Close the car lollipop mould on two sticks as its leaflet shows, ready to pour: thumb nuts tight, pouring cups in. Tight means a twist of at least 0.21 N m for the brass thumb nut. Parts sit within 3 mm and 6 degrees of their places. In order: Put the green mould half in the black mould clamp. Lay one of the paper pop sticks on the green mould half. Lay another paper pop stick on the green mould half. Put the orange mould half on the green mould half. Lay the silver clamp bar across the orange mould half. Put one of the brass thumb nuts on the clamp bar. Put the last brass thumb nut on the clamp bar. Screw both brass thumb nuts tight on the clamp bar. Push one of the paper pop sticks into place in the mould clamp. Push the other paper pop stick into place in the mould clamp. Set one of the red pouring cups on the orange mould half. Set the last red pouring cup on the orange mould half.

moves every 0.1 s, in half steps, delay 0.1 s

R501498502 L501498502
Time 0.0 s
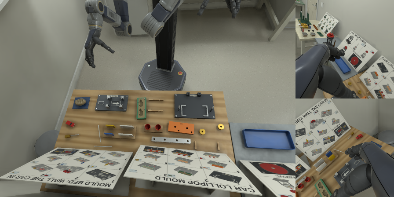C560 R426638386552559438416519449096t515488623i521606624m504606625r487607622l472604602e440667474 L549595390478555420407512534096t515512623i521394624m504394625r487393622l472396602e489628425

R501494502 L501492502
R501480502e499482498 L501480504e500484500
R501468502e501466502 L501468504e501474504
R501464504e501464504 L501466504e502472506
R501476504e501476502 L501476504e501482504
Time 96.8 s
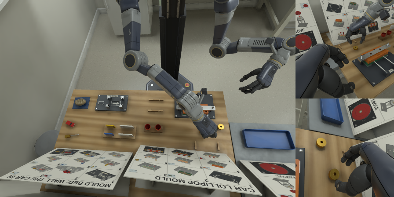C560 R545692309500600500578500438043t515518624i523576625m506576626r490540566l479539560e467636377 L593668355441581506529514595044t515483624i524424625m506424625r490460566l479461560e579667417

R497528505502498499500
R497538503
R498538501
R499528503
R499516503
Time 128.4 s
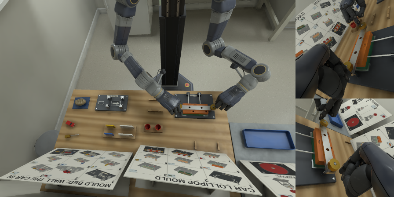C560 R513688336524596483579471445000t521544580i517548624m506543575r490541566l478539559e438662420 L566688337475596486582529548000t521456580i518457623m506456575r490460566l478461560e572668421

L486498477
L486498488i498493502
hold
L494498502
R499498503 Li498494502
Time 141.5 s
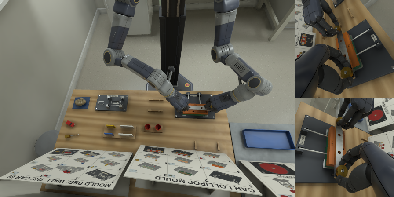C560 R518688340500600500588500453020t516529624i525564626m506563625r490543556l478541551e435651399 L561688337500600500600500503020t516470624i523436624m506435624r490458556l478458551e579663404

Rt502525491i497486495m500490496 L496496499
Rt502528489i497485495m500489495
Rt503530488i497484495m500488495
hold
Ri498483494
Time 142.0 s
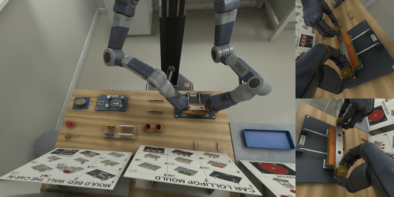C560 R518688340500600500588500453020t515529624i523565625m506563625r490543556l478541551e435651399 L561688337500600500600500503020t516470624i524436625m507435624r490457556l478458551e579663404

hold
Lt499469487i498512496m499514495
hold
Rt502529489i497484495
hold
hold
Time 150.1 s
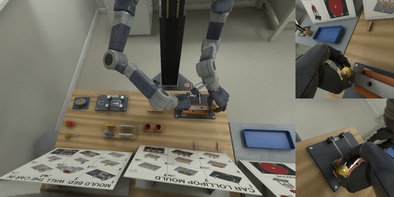C560 R517688340500600500592500539020t515530623i524565625m506566625r490540563l479539557e443638382 L560689336500600500432501573021t515471624i524437625m506435626r490459563l479461557e569669424

Rr500500497l500500498 Lt504467486i498514495l501500498
Rm500483493r500500497l500501498 Lt504468487r500500497l500500498
Lt503470488i497513495m500516493l500500498
Rt503531487r500501498l500501498 Lt503472489i497512496m500515494r500499497l500500498
Lt503473490i497511496m500514494l500499498
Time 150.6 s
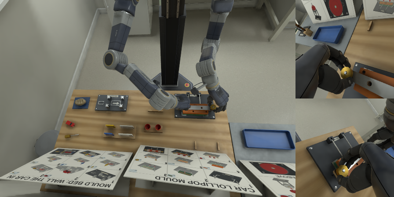C560 R517688340500600500592500539020t515530624i525564625m506566625r490540558l479540553e443638382 L560689337500600500432501573020t515471624i524437625m506435626r490459559l479460553e569669424

Lt503474490r500499498l500499498
Rr499501499l500501499 Lt503474491i498510497m500513494r500499498
R501498502498520501500e484504509 L501496502500520500500t502475491l500499499
R499498503499558503500 L501498502501558502500r500499499
R499498503500562500500r500501499 L501496502500562500500t501478492i499509497m499511495r499499499
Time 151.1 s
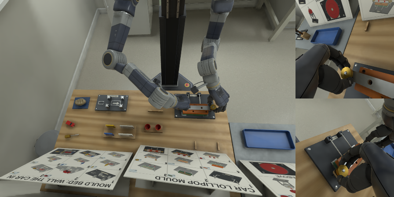C560 R517688340499600500598501520019t513531623i526564625m506566625r490542557l478542551e438641386 L560689337500600500448500585020t517471624i523437625m507436625r490458556l478458551e569669428

R501498502499532498500 L501496502497532499500t498479493i499508497m499509496
Rt507527489i496486495m500484493r500502499 Lt497475491i499511496m499511495
Rt508522492i496489497m500487495l500500499 Lt497471488i498514495m500514494
Rt508526490i496487496m500485494 Lt497467486i498515494m500515493
Rt508529488i496485495m499484493 Li498515495
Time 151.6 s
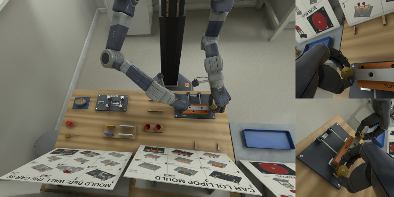C560 R517688340500600500600500506020t514530623i525565625m506566625r490544556l478542551e437643389 L560689337500600500460500592019t519471624i524437625m506436625r489457556l478458551e569669431

Rt507531487i496483494m499483493
Lt497468486
Lt496469487i497513495m499515494
hold
Lt496471488i498512496m499514494
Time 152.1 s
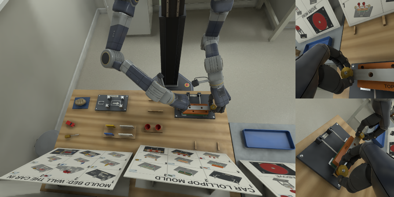C560 R517688340500600500600500506019t514530623i524565625m505565625r490544556l478542550e437643389 L560688337500600499460501592019t518471624i523437625m506436625r489457556l478458551e569669431

Lm500513494
Lt496472489
R500498500500504500500 Lt495473489i498511496
R500498500500532500500 Lm500513495
R501498502500566500500e479526538
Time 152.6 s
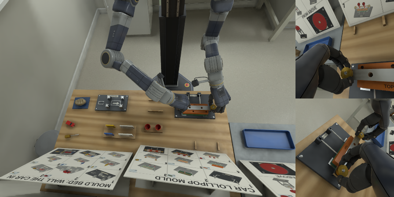C560 R517688340500600500600500496019t515530624i524565625m505565625r490544556l478542550e436644390 L560688337500600499460501592020t517471624i524438625m507436625r489457556l478458551e569669431

R500498500498558501500
R500498500
Lt495474490i498510497
R500498500500502500500
hold
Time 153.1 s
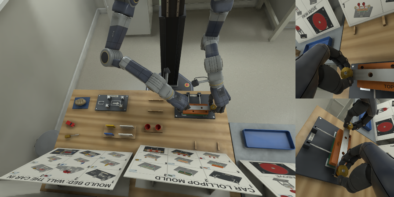C560 R518688341500600500596500471019t514530624i524564625m505565625r490544555l478542550e434647395 L560688337500600499460501592020t516471624i523437625m507436625r489457556l478458551e569669431

hold
R500498500501538502500 Lt495474490m499513494
R500498500500570500500
R499498498497552499500 Li499510497
R499498498498520501500t509530487m500485493
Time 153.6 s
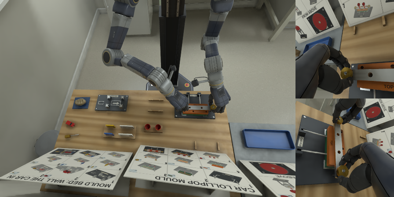C560 R518688341501600500583500444019t512530623i524564625m505565625r490544555l478542550e434651399 L560688337500600499460501592020t516471624i523437625m507435625r489457556l478458551e569669431

hold
Rt510529488
R497498497500508500500 L503496501500508500500
R497498497501540502500 L503498501500540500500
R497498499499568503500 L503498501500566500500
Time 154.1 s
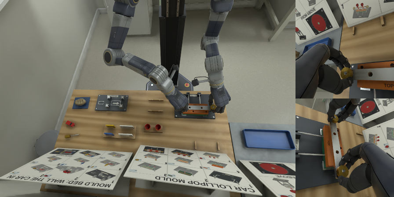C560 R518688341500600501572500431019t512530623i525564625m505565625r490544555l478542550e436654402 L560689336500600500472500596020t517471624i524438625m506436625r489457556l478458551e569669432

R497496499498552501500 L503496501500550500500t493474490
L503496501t492473489
Rt513529488i496485494
hold
R494498496499506503500m501485494 L503496501500506500500
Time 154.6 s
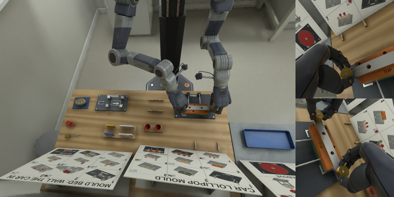C560 R518688341501600500556500417019t511530623i524563625m505565625r490544555l478542550e440657405 L560688337500600500493500600019t518471624i524437625m506436625r489457556l478458551e568669433

R494498496499520503500t513529488e507500496 L503496501500524500500t490472489i498511496
R495498497500534500500 L503498501500538500500
R500498500500524500500m499488495 L503496501500530500500
hold
hold
